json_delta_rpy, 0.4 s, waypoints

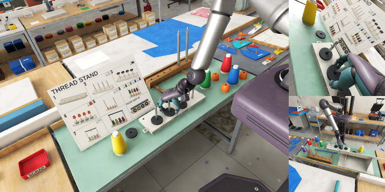R 446 181 34, 0 0 -100, 71 71 0, 50, tips 15 13 124, 24 78 125, 6 78 125, -10 43 56, -22 42 51. Base. Camera -110 528 690, 71 -29 -64, -46 -88 -11

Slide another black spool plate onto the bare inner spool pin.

{"arm": {"position": {"x": -0.3, "y": 0.1, "z": 1.3}, "grip": 0.59, "thumb": {"thumb_x": -0.1, "thumb_y": -4.9, "thumb_z": 0.1}, "index": {"index_x": 0.0, "index_y": 4.4, "index_z": 0.2}, "middle": {"middle_x": 0.0, "middle_y": 4.3, "middle_z": 0.1}, "ring": {"ring_x": -0.1, "ring_y": 0.3, "ring_z": -0.1}, "little": {"little_x": 0.6, "little_y": 0.1, "little_z": 0.4}}, "base": {"forward": 0.0, "left": 0.1, "turn_left": 0.0}}
